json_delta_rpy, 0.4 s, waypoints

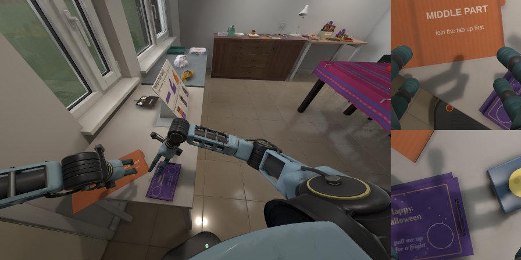R 485 -39 50, 23 34 -91, 70 -71 -9, 112, tips 19 -79 124, 19 79 123, -19 79 123, -19 -79 124. L 454 130 101, 43 -3 -90, 3 -100 5, 79, tips 19 46 130, 19 -49 131, -19 -47 130, -19 49 131. Base. Head -25 46. Camera 127 -33 574, 63 -29 -72, -42 -91 0

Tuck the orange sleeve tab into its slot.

{"right": {"position": {"x": 15.8, "y": 49.9, "z": 0.1}, "rotation": {"roll": 1.8, "pitch": -1.4, "yaw": 17.5}, "thumb": {"thumb_x": 0.0, "thumb_y": 0.4, "thumb_z": 0.5}, "index": {"index_x": 0.0, "index_y": -0.3, "index_z": 0.5}, "middle": {"middle_x": 0.0, "middle_y": -0.5, "middle_z": 0.6}, "ring": {"ring_x": 0.0, "ring_y": 0.3, "ring_z": 0.2}}, "left": {"position": {"x": 37.6, "y": 107.9, "z": -36.9}, "rotation": {"roll": -3.9, "pitch": 12.2, "yaw": 2.2}, "grip": 0.34, "thumb": {"thumb_x": 0.0, "thumb_y": -20.0, "thumb_z": -20.2}, "index": {"index_x": 0.0, "index_y": 21.8, "index_z": -20.0}, "middle": {"middle_x": 0.0, "middle_y": 20.7, "middle_z": -19.8}, "ring": {"ring_x": 0.0, "ring_y": -21.6, "ring_z": -19.6}}, "base": {"forward": -0.1, "left": 0.0, "turn_left": 0.0}, "head": {"pan": 0.1, "tilt": 0.0}}
